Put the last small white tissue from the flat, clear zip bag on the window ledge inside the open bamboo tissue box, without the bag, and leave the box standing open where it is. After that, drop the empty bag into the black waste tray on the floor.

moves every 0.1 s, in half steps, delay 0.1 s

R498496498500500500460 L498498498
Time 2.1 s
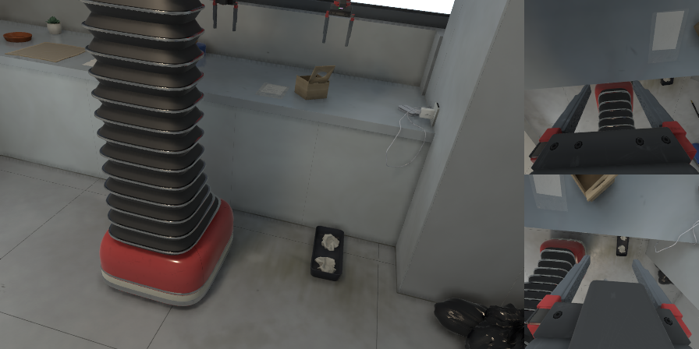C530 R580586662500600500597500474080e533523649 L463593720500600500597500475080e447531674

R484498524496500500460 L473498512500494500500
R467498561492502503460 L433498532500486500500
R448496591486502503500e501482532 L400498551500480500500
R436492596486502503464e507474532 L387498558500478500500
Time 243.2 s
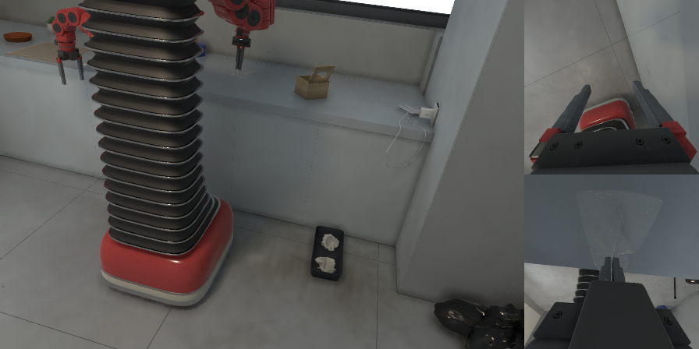C530 R481638721494596473598499478002e495555694 L294661696500600501554499584080e339599678

R500498498
hold
hold
hold
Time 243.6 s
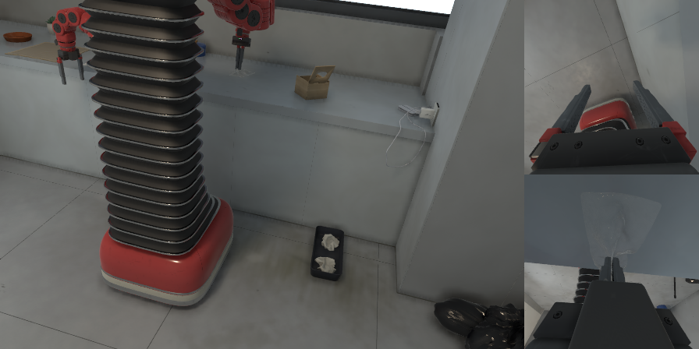C530 R481638721494596473598500478002e495555694 L294661696500600501555499584080e339599678

hold
hold
hold
hold
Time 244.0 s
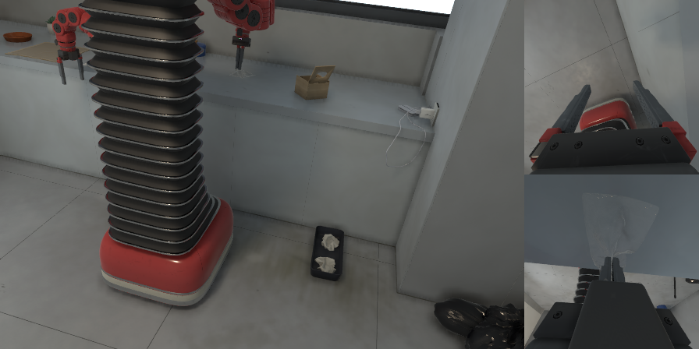C530 R481638721494596473598500478002e495555694 L294661696500600501555499584080e339599678

hold
hold
hold
hold
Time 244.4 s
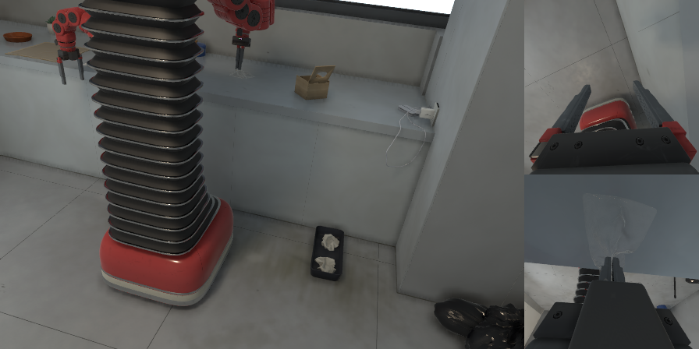C530 R481638721494596473598500478002e495555694 L294661696500600501555499584080e339599678

hold
hold
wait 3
R505496493500500502500
R533486469493502507500e535486489
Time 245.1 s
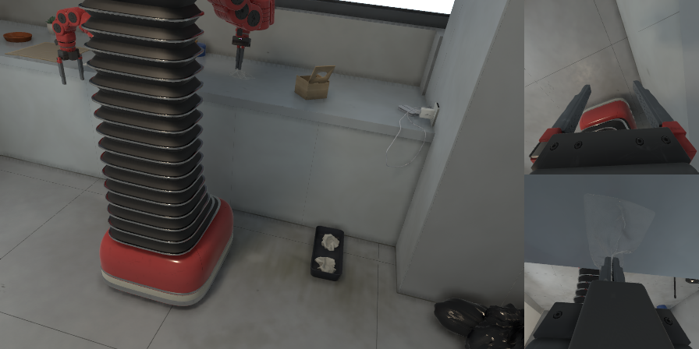C530 R481638721494596473598500478002e495555694 L294661696500600501554499584080e339599678

R565474444487504511500e562472480
R586466426481506516500e584476474
R591464421480508518500e592484470
R589464420478508518500e590492472
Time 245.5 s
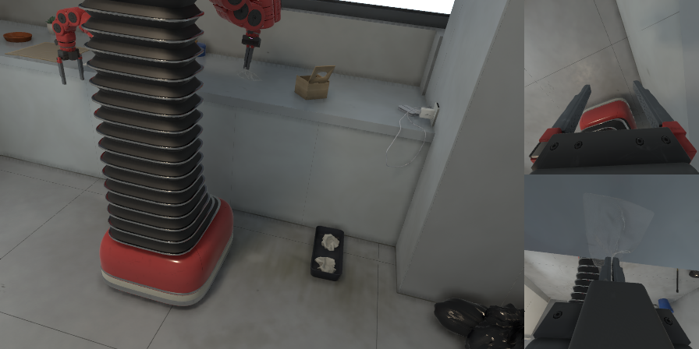C530 R495632710485592464596506474002e509550688 L294661696500600501554499584080e339599678

R589464418477506516500e580484477
R587464420478506518500e577478483
R589464420478506518500e577482483
R587464420482506518500e576484475
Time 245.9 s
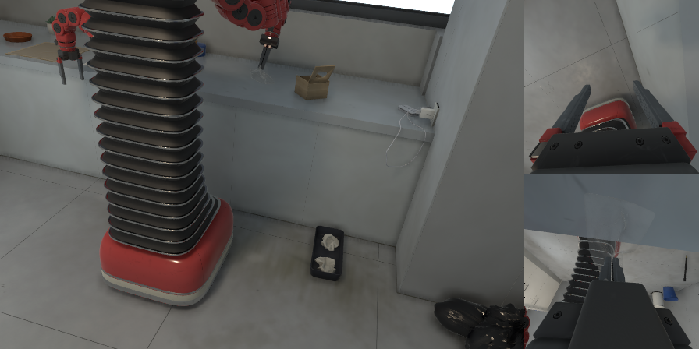C530 R512626695473584453594513469002e524547683 L294661696500600501554499584080e339599678

R587470420485506515500e572484471 L500498498
R583476414491506515500e568480458
R576486413497506512500e565488446 L500498498
R576496409505506512500e567494422
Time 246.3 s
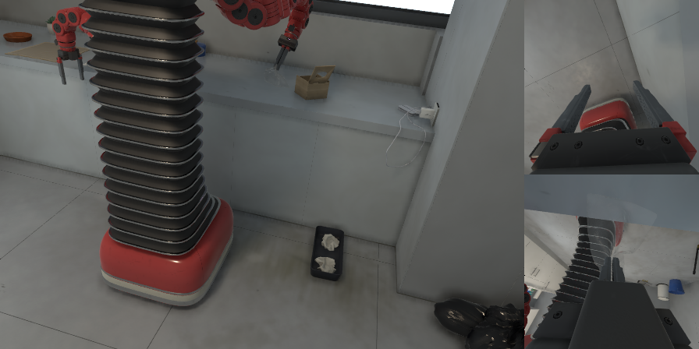C530 R528622680463578450591520464002e538543675 L294661696500600501554499584080e339599678

R574502407513506511500e566498404
R572506407517506511500e563502392
R570508407519506510500e562510390
R568510410519506510500
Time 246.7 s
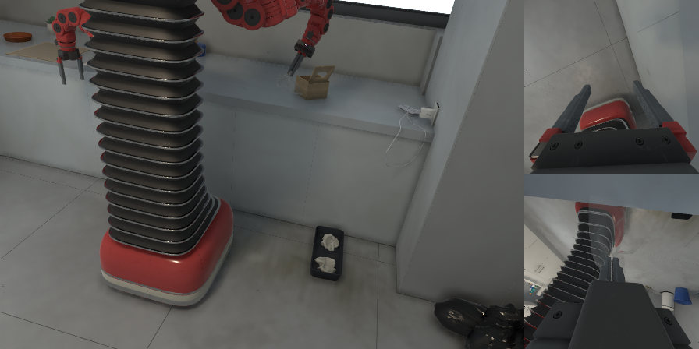C530 R542623662455580459588530463002e550543655 L294661696500600501554499584080e339599678

R568510410519508510500
R570508409517508511500
R570508409517506511500
R568510410519506510500
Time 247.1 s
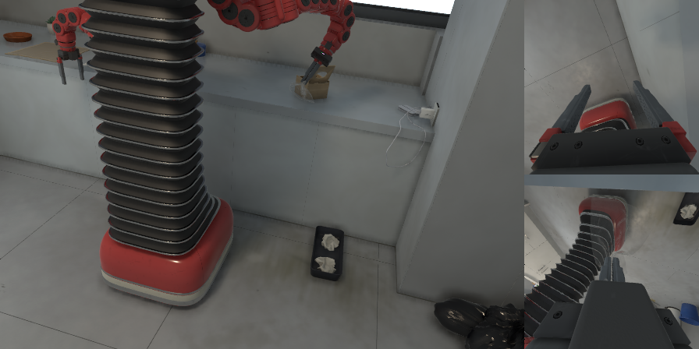C530 R555625645447580471583541463002e561545636 L294661696500600501554499584080e339599678

R570512411519506508500
R567524416518504502500
R561540420516502497500
R556558427515502487500
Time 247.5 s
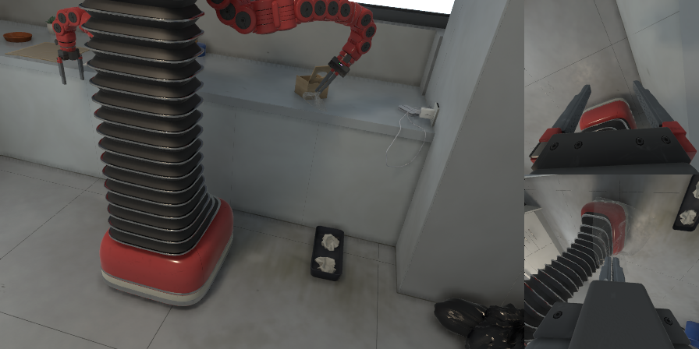C530 R568630629444581483580549466002e570550619 L295661696500600501555499584080e339599678

R552574435514500481500
R549586439514498475500
R549594443513496469500e484544439
R549598443513498467500e478552432
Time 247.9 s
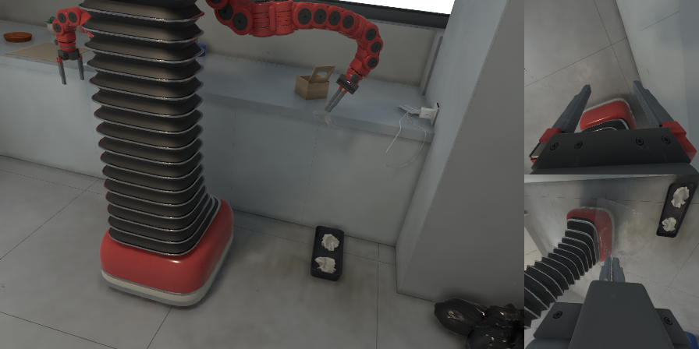C530 R578646617455589491586540470002e571557607 L295661696500600501554499584080e339599678

R548598450513498467500
R546600454511496469500
R546602458509496467500
R545606468507494467500
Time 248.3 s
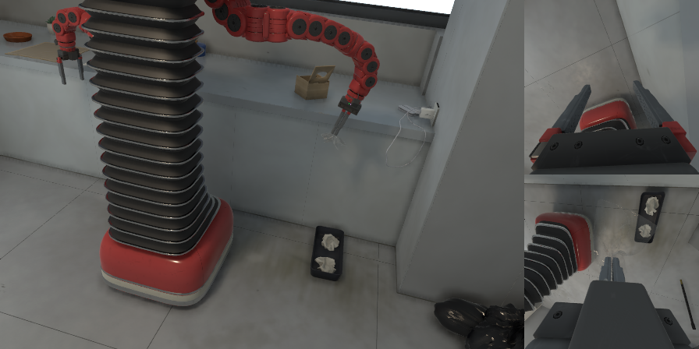C530 R586666607473596497593525474002e569568597 L294661696500600501554499584080e339599678

R544608474505494465500
R543610482503494466500
R545610484503494466500
R545610488503494466500
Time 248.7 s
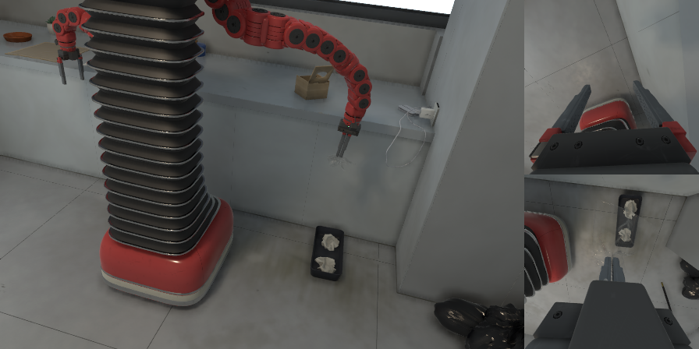C530 R594687602492600499597507478002e567582594 L295661696500600501555499584080e339599678

R545610488501494466500
R543610490501494466500
R539604490499494468500
R529568491500496476500
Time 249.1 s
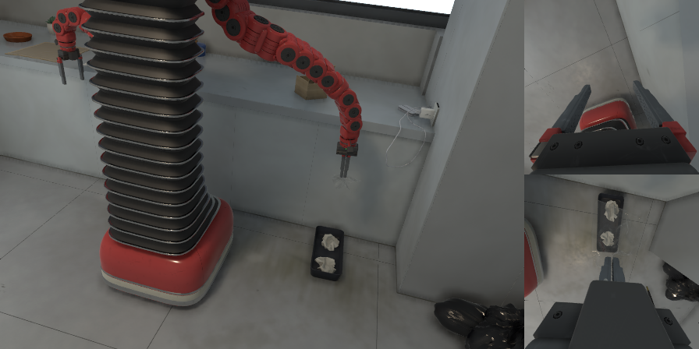C530 R602708600511599500598489482002e561604593 L295661696500600501554499584080e339599678

R514530497
hold
hold
hold
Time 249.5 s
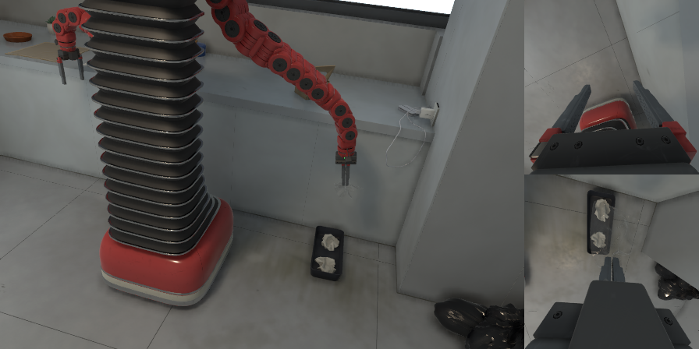C530 R604712599517599500597483483002e558609594 L294661696500600501554499584080e339599678

hold
hold
R500498502
hold
R500498502
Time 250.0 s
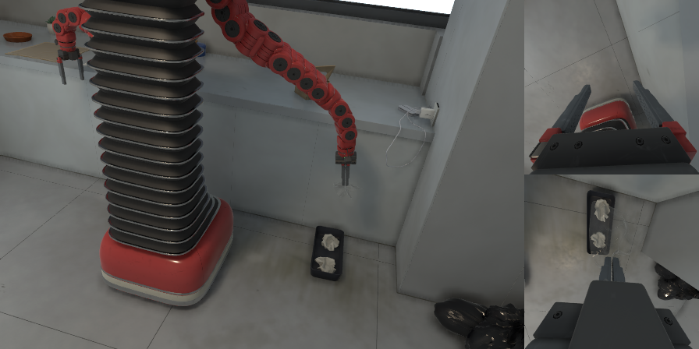C530 R604712599517599500597483483002e558609594 L295661696500600501554499584080e339599678

hold
hold
hold
R498500500e506496501 L500500498
R498506500e506502501 L500506498e498508500
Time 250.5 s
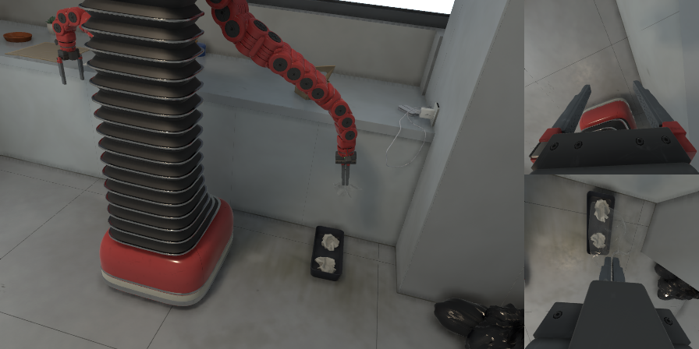C530 R604712600517599500597483483002e558609594 L295661696500600501554499584080e339599678

R500514500e504512502 L498514498e498518500
R502522498e500524500 L498524500e498526500
R502530498e500532500 L500532500e500534500
R500540498e498544500 L500540498e500540500
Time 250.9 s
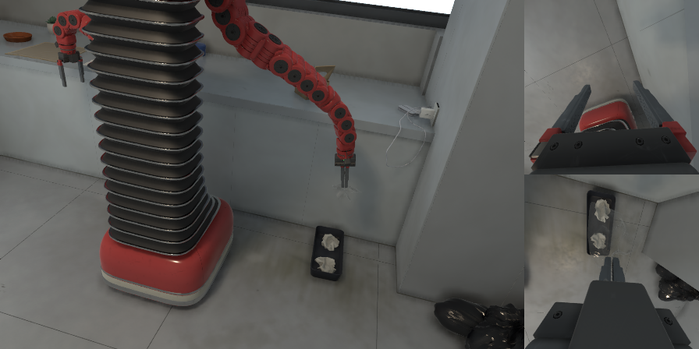C530 R604718600517599500597483483002e558613594 L295667696500600501554499584080e339603678

R500548500e492556503 L500548498e500548500
R500556500e485572507 L500556498e500554498
R500554500e489568507 L500554500e500554498
R498552500e492560505 L500552500e500550500
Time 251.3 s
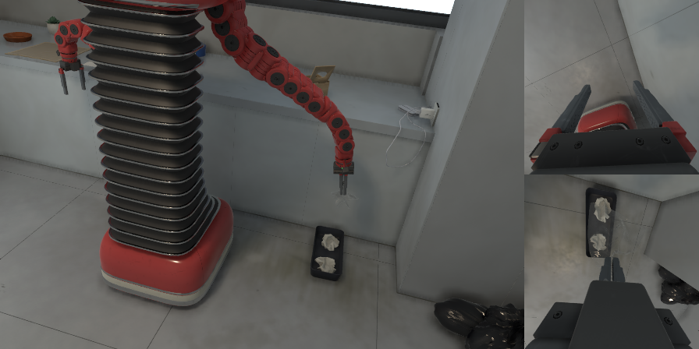C530 R604728600517599500597484483002e556626595 L294676696500600501554499584080e339613677

R504544498e500546500 L500546500e500548500
R502544498e500546500 L500546498e500548500
R500544500e498550502 L500546498e500548500
R500544500e498548502 L500544498e500546500
